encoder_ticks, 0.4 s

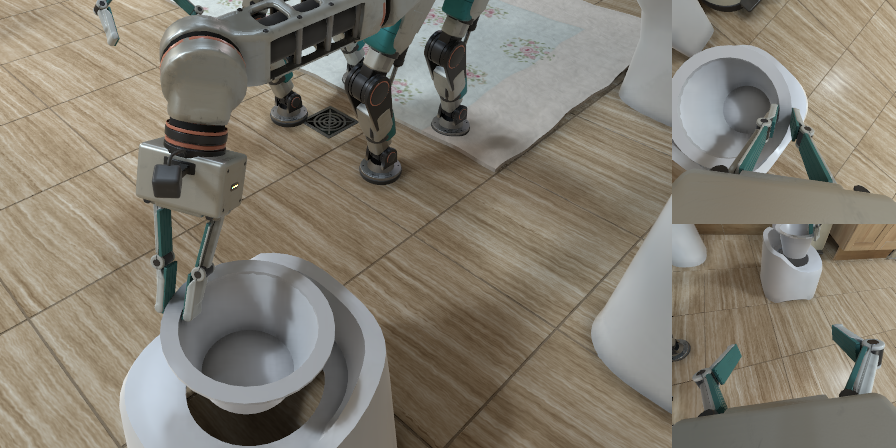R joints 36 19 -28 112 59 -62 129, 510 -32 374, 29 70 -65, 95 -13 28, 144. L joints 67 16 -8 71 29 -76 -125, 777 424 308, 39 16 -91, 47 -88 5, 21. Torso joints 13. Camera 948 858 823, -51 -53 -68, -72 69 1
2452,2264,1725,3325,2725,1347,3512,144,2809,2235,1953,2854,2374,1181,629,21,13

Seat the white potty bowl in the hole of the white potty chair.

2452,2264,1725,3325,2725,1347,3512,144,2868,2212,1888,2650,2290,1334,617,0,13
